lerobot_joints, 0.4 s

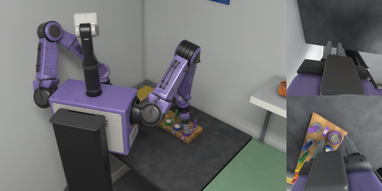R joints 145 20 -8 128 107 25 -64, 382 -359 76, 3 -16 -99, -98 -21 0, 62. L joints 153 8 32 129 -25 -42 39, 361 100 168, 0 0 -100, -48 -88 0, 20. Torso joints 770. Base. Camera -874 -492 1159, 79 24 -57, 28 -96 -2
{"right_j1.pos": 145.4, "right_j2.pos": 20.1, "right_j3.pos": -8.0, "right_j4.pos": 127.6, "right_j5.pos": 107.4, "right_j6.pos": 25.3, "right_j7.pos": -63.6, "right_grip.pos": 66, "left_j1.pos": 152.6, "left_j2.pos": 8.3, "left_j3.pos": 31.8, "left_j4.pos": 128.9, "left_j5.pos": -25.2, "left_j6.pos": -42.5, "left_j7.pos": 39.0, "left_grip.pos": 21, "t1.pos": 770.5, "forward.pos": 0.0, "left.pos": 0.0, "turn_left.pos": 0.0}

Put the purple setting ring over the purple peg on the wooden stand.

{"right_j1.pos": 154.6, "right_j2.pos": 25.5, "right_j3.pos": -0.2, "right_j4.pos": 128.9, "right_j5.pos": 112.3, "right_j6.pos": 39.1, "right_j7.pos": -83.9, "right_grip.pos": 66, "left_j1.pos": 152.6, "left_j2.pos": 8.3, "left_j3.pos": 31.8, "left_j4.pos": 128.9, "left_j5.pos": -25.2, "left_j6.pos": -42.5, "left_j7.pos": 39.0, "left_grip.pos": 21, "t1.pos": 770.4, "forward.pos": 0.0, "left.pos": 0.0, "turn_left.pos": 0.0}
